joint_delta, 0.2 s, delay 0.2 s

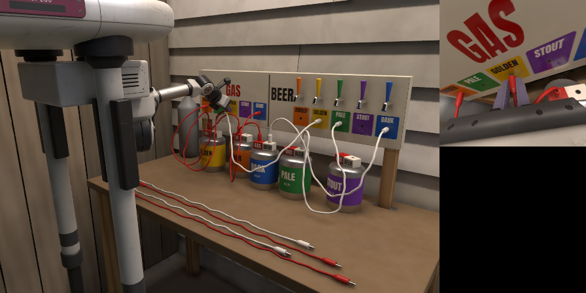R joints -68 91 82 84 120 49 -19, 942 286 291, 82 15 -55, 1 -97 -24, 14. Torso joints 650. Base. Camera -215 -724 539, 71 65 -27, 67 -74 -1

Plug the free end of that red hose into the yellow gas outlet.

R511499501484499494506486 B500500500
